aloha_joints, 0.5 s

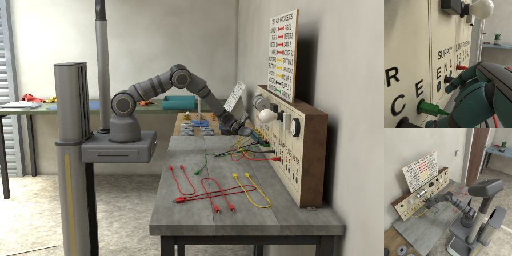R joints -5 58 17 83 77 -70 5, 652 5 87, 75 -19 -63, -2 -96 27, 31, tips 12 8 105, 13 68 105, 5 36 62. Torso joints 561. Base. Camera 371 -1631 499, -1 98 -21, 100 1 0
[-0.093, 1.009, 0.296, 1.442, 1.338, -1.222, 0.084, 0.39, 0.012, 0.008, 0.105, 0.013, 0.068, 0.105, 0.005, 0.036, 0.062, 0.561, 0.000, 0.000, 0.000]

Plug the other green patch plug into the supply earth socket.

[-0.084, 0.839, 0.354, 1.705, 1.658, -1.500, 0.330, 0.39, 0.012, 0.009, 0.104, 0.013, 0.068, 0.105, 0.005, 0.036, 0.062, 0.561, 0.000, 0.000, 0.001]
